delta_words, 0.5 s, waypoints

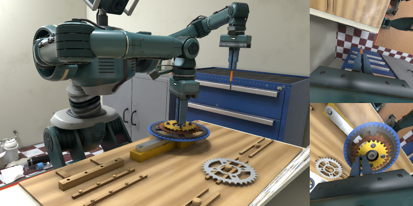R 87 225 750, 0 100 0, -28 0 96, 8. L 313 88 1052, 0 100 0, -76 0 65, 4. Base. Camera 321, 1 23 97, 100 -4 0

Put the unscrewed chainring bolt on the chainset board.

R left 58 up 13 near 52 cw 45 close 8 L right 0 close 4 B500500500
